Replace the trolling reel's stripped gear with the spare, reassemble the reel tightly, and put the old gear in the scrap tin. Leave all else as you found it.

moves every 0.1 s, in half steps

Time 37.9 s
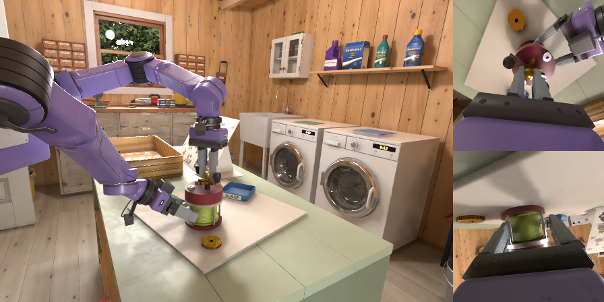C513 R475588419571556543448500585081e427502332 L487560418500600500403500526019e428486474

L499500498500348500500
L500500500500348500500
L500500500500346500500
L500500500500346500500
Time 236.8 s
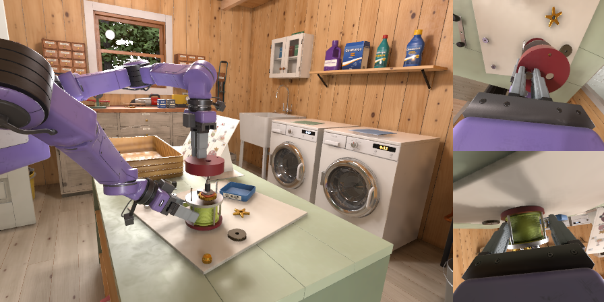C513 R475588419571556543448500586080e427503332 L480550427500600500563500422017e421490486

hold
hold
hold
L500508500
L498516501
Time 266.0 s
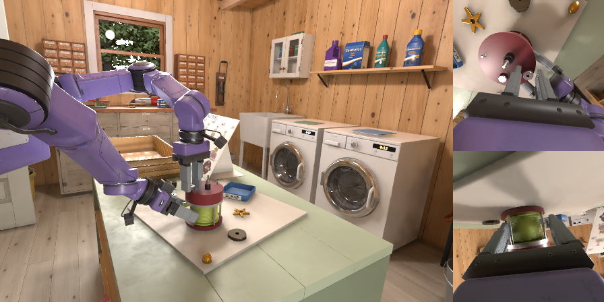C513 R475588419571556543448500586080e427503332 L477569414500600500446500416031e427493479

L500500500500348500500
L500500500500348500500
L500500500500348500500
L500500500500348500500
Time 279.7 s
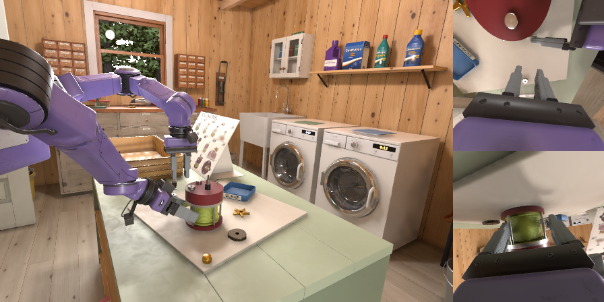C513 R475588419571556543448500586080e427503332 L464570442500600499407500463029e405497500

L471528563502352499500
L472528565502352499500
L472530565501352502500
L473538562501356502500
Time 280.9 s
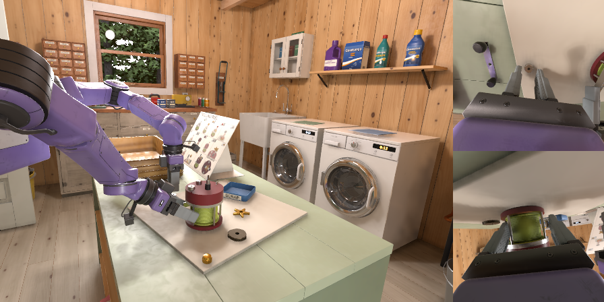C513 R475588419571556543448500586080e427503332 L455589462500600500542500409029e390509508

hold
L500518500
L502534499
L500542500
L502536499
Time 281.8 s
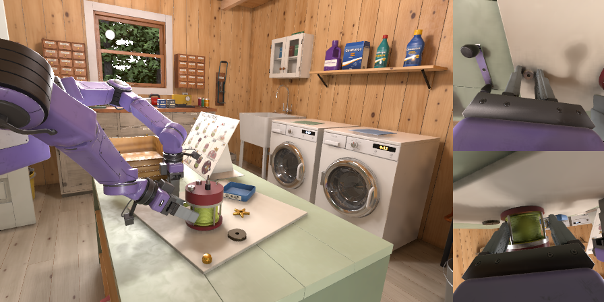C513 R475588419571556543448500586080e427503332 L455596462500600500542500409029e393509507

hold
L500500500500500500471
hold
hold
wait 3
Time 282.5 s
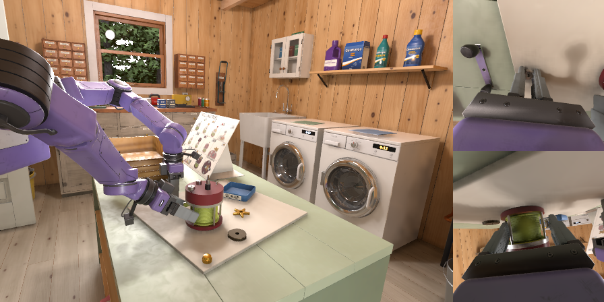C513 R475588419571556543448500586080e427503332 L455596462500600500542500409018e393509507

L504468498500496500500
L509434492500486500500
L526400475500460500500
L545390458500428500500
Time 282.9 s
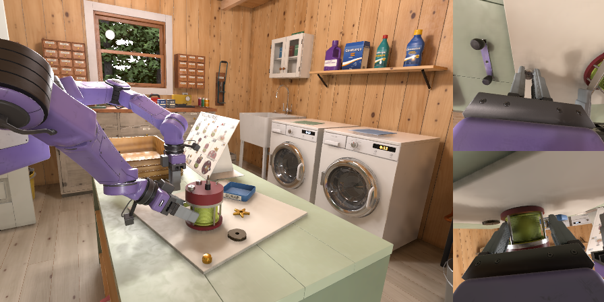C513 R475588419571556543448500586080e427503332 L457586460500600500552499415018e392508508

L567402440501394502500e570460469
L583420426501372502500
L590438417500358500500
L595444412500352500500
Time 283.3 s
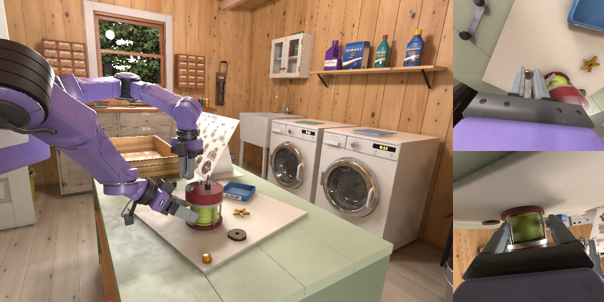C513 R475588419571556543448500586080e427503332 L468574451499600500591501458018e405501501

L594446411499350498500
L595446412499350498500
L591448414499354498500
L587456420499362498500
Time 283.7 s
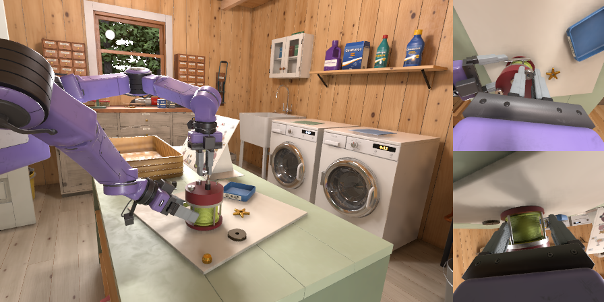C513 R475588419571556543448500586080e427503332 L484566437499600500592501539018e420497489

L570482435499390498500
L550508454499420498500
L526518475499454498500
L513514490
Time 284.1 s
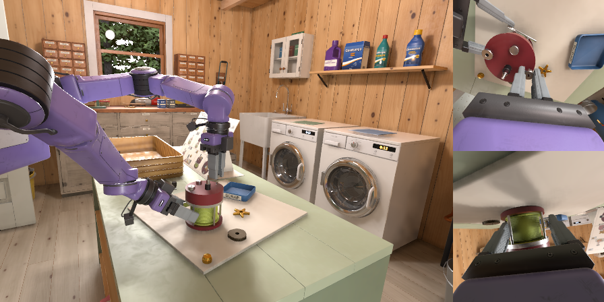C513 R475588419571556543448500586080e427503332 L493565428499600500559500581018e428497479

hold
hold
hold
L501506502500502500500
L501512502500504500500
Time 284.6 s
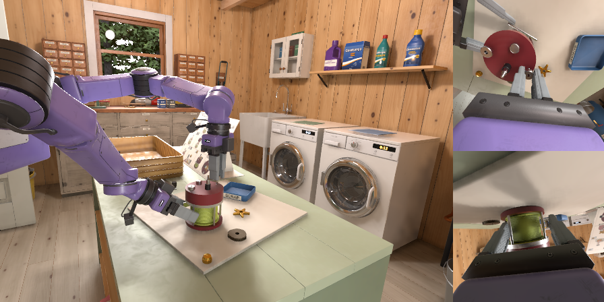C513 R475588419571556543448500586080e427503332 L494565428500600500558500581018e428498479

L501520502
L500524500
L498518501502502499500
L500510500
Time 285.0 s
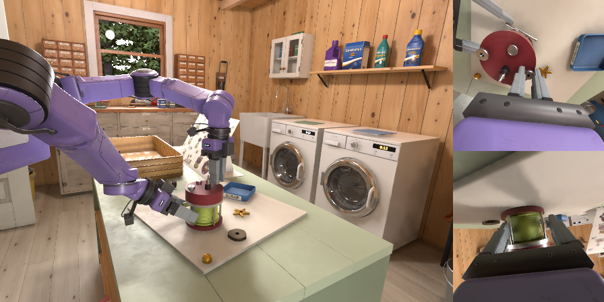C513 R475588419571556543448500586080e427503332 L494568428500600500559500580018e429499479

hold
hold
L498506501501548502500
L498506501501596502500
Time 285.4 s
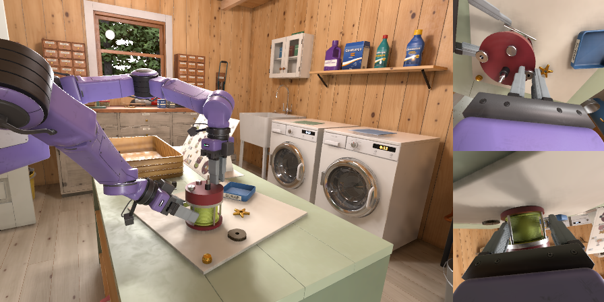C513 R475588419571556543448500586080e427503332 L494568428500600500568500573018e429499479

L498506501501634502500
L498506501500648500500
L498508501500654500500
L498508501500656500500
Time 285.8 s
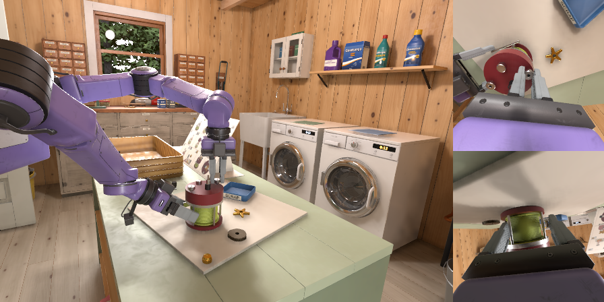C513 R475588419571556543448500586080e427503332 L494568428500600500600500502018e429497478

L498508501501656502500
L498508501503656501500
L500508500503656501500
L500508500500656500500
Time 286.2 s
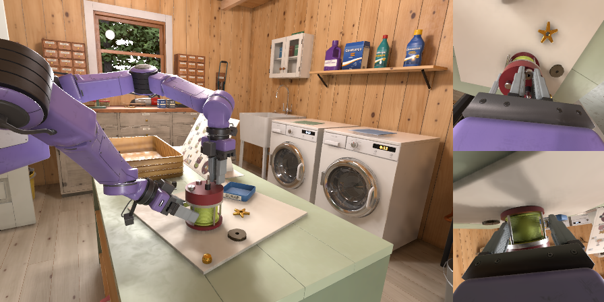C513 R475588419571556543448500586080e427503332 L494568428500600500567500426018e429495477

L500508500500656500500
L500508500500656500500
L500508500500656500500
L500508500500656500500
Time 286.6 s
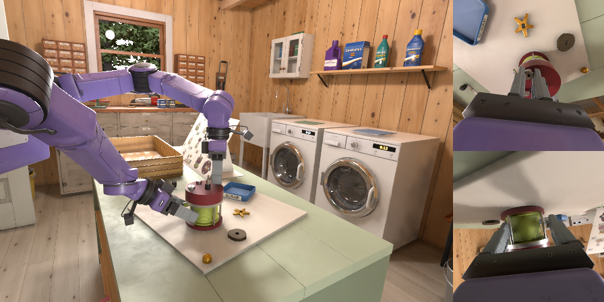C513 R475588419571556543448500586080e427503332 L494568428500600500488500401018e429494477

L500508500501656502500
L500508500501656502500
L500508500500656500500
L500508500500656500500
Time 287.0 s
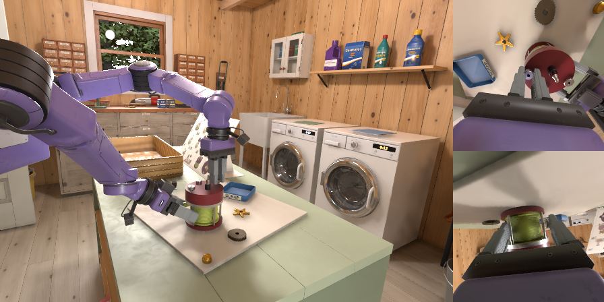C513 R475588419571556543448500586080e427503332 L494568428500600500417500444018e429493476

L500508500500656500500
L500508500500656500500
L500508500500658500500
L500508500500658500500
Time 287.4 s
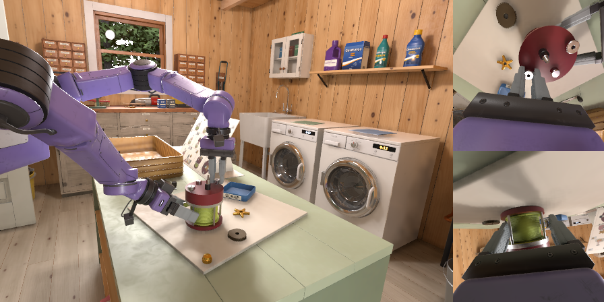C513 R475588419571556543448500586080e427503332 L494568428500600500403500526018e429492476

L500508500500656500500
L500508500501656502500
L498508501502656499500
L498508501502648499500
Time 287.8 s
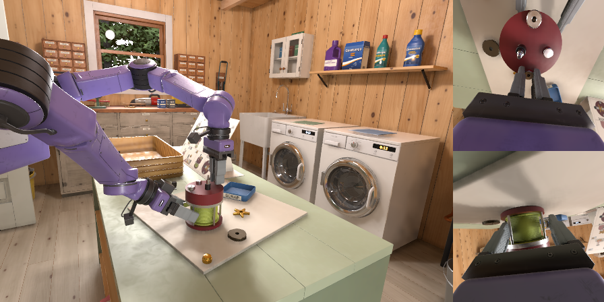C513 R475588419571556543448500586080e427503332 L494568428500600500456500590018e429491476

L498508501500608500500
L498508501501562502513
hold
hold
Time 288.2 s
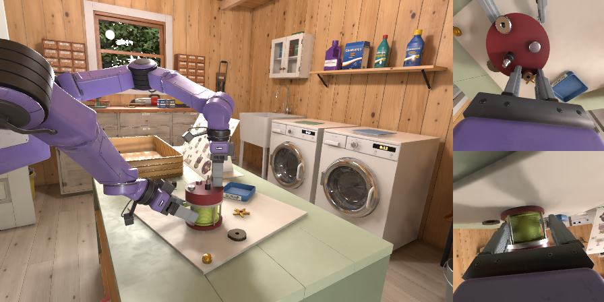C513 R475588419571556543448500586080e427503332 L494570428500600500492500600031e429491476

hold
hold
hold
hold
L502494499500454500500
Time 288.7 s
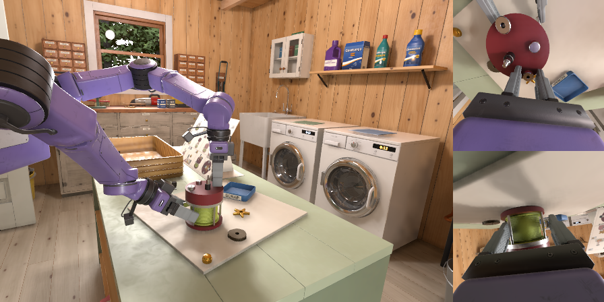C513 R475588419571556543448500586080e427503332 L494569428500600500492500600031e429491475

L501492497500406500500
L501492497500368500500e499504503
L500494500500354500500e500508504
L500498500500350500500
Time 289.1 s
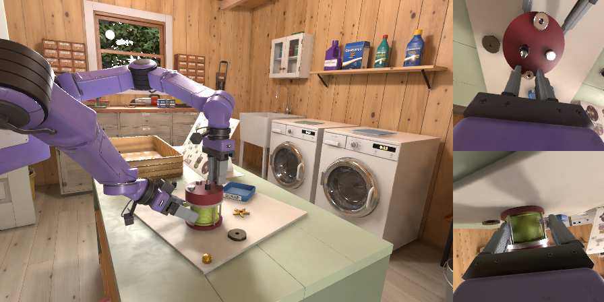C513 R475588419571556543448500586080e427503332 L494568428500600500430500572031e429491476

L501500502500348500500
L500500500500348500500
L500500500500346500500
L500500500500346500500
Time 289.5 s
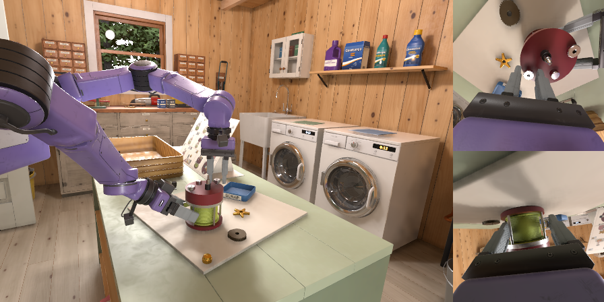C513 R475588419571556543448500586080e427503332 L494568428500600500400500506031e429492476

L500500500502348499500
L500500500502348499500
L499500498502348499500
L499500498499348498500
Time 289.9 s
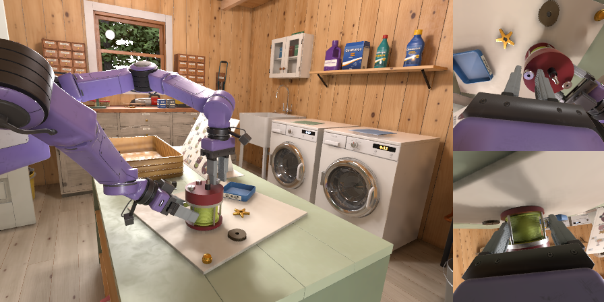C513 R475588419571556543448500586080e427503332 L494568428500600500437500422031e429493476

L499500498499348498500
L500500500500348500500
L500500500500348500500
L500500500500346500500
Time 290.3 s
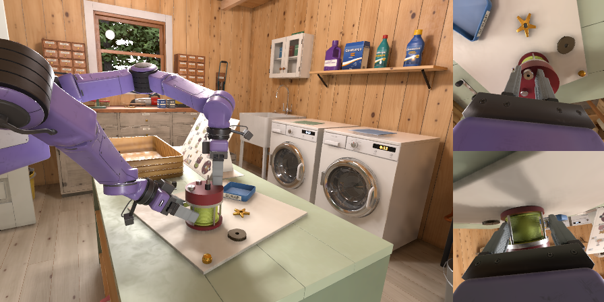C513 R475588419571556543448500586080e427503332 L494568428500600500516500401031e429494477

L500500500500346500500
L498500501500348500500
L498500501500348500500e502514504
L500500500500348500500
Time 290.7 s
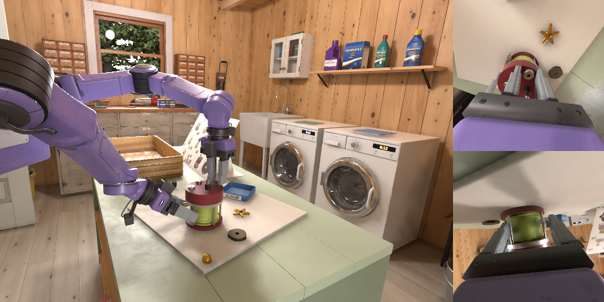C513 R475588419571556543448500586080e427503332 L494568428500600500585500447031e429495477

L500500500500348500500
L500500500500348500500
L500500500500348500500
L499500498500348500500
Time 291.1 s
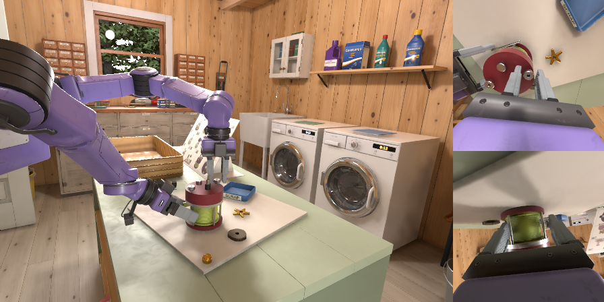C513 R475588419571556543448500586080e427503332 L494568428500600500596500528031e429497478

L500498500500354500500
L500498500500394500500
L500500500500440500469
hold
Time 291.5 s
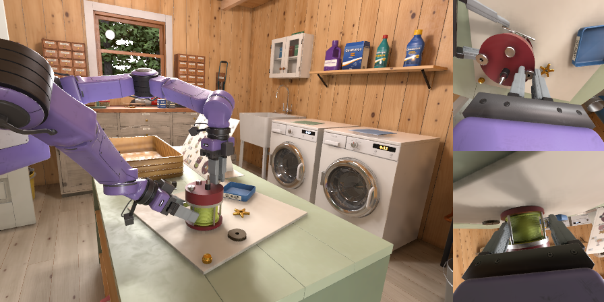C513 R475588419571556543448500586080e427503332 L494568428500600500567500574018e429498478

hold
hold
L500500500500508500500
L500500500500546500500
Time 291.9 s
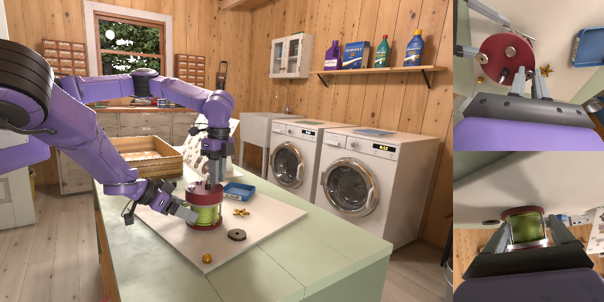C513 R475588419571556543448500586080e427503332 L494568428500600500566500575018e429498478

L500500500500592500500
L500500500500630500500
L500500500500646500500
L500500500500652500500
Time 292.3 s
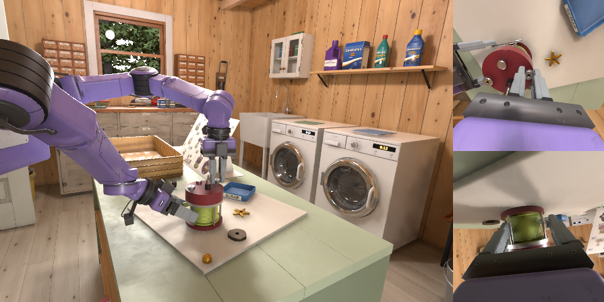C513 R475588419571556543448500586080e427503332 L494568428500600500596500526018e429497478

L500500500500652500500
L500500500500652500500
L500500500500652500500
L500502500500654500500
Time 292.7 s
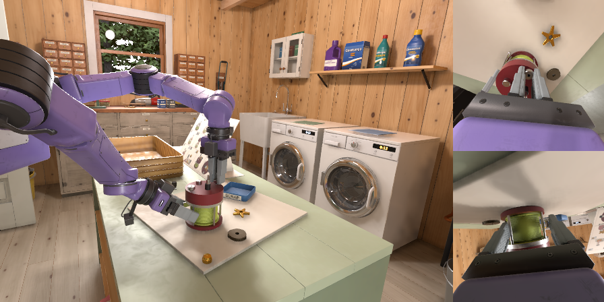C513 R475588419571556543448500586080e427503332 L494568428500600500578500437018e429496477

L500502500500654500500
L500502500500654500500
L500502500500654500500
L500502500500654500500
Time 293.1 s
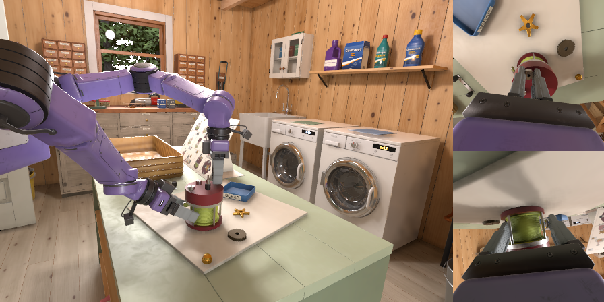C513 R475588419571556543448500586080e427503332 L494568428500600500503500400018e429494477

L500502500500654500500
L500502500500652500500
L500502500500652500500
L500502500500652500500
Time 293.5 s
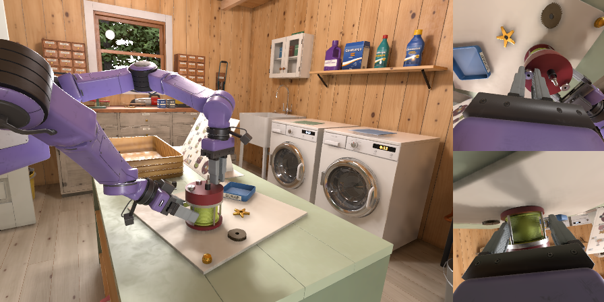C513 R475588419571556543448500586080e427503332 L494568428500600500435500424018e429493476

L500502500500654500500
L500502500500654500500
L500502500500654500500
L500502500500654500500
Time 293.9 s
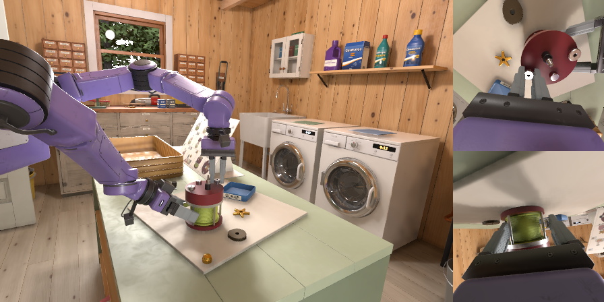C513 R475588419571556543448500586080e427503332 L494568428500600500400500509018e429492476

L500502500500654500500
L500502500500654500500
L500502500500654500500
L500502500500652500500
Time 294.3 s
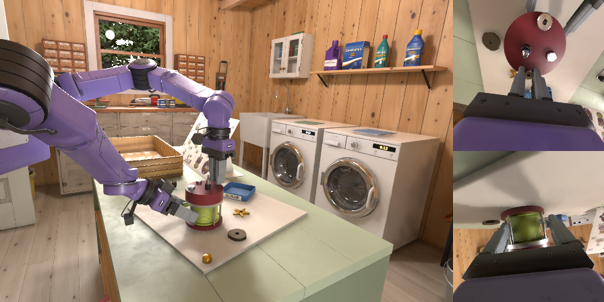C513 R475588419571556543448500586080e427503332 L494568428500600500442500581018e429491476

L500502500500646500500
L500502500500606500500
L500502500500560500513
hold
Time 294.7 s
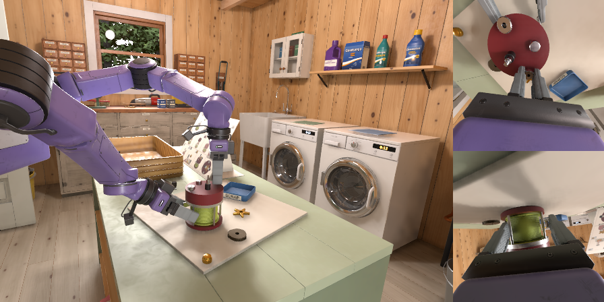C513 R475588419571556543448500586080e427503332 L494569428500600500494500600029e429491475

hold
hold
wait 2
L500498500500454500500
L500498500500406500500
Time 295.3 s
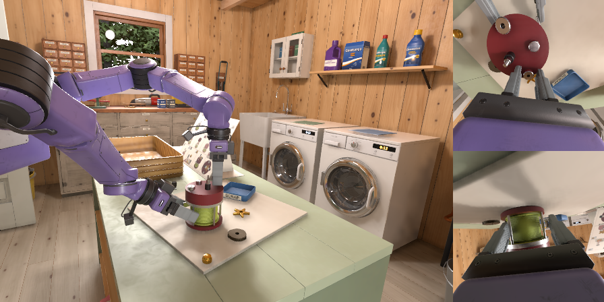C513 R475588419571556543448500586080e427503332 L494569428500600500491500600031e429491475

L500498500500368500500
L499498498500354500500
L499498498500350500500
L500500500500348500500e500508504
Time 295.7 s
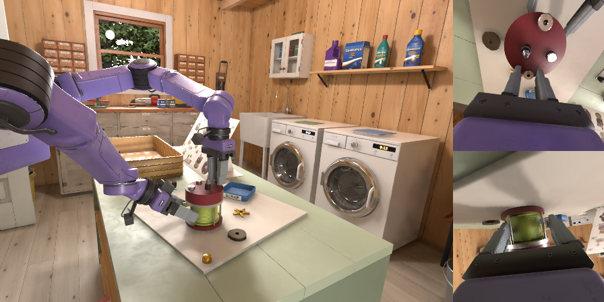C513 R475588419571556543448500586080e427503332 L494568428500600500425500566031e429491476

L500500500500346500500
L500500500500346500500
L500500500500348500500
L500500500500348500500
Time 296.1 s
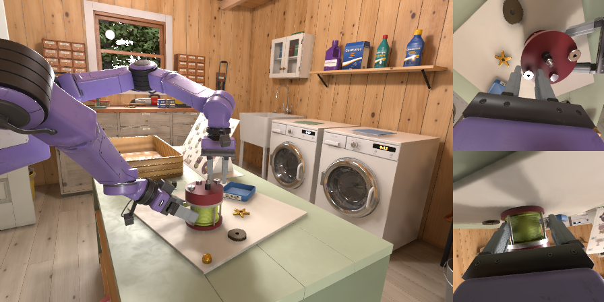C513 R475588419571556543448500586080e427503332 L494568428500600500401500487031e429492476

L500500500500348500500
L500500500500348500500
L500500500502348499500
L500500500502348499500
